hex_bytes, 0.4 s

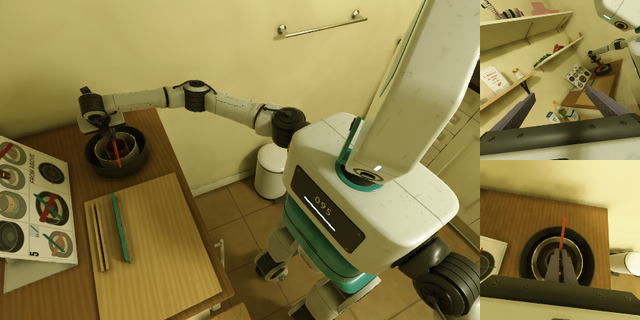R -452 740 716, -21 88 43, 90 0 43, 5. L 260 400 -61, -94 7 33, 33 42 85, 128. Base. Camera 845, 2 77 64, 100 -3 0

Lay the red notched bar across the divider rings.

7917F48C480E8007E6FFF800800800800800800000800800800
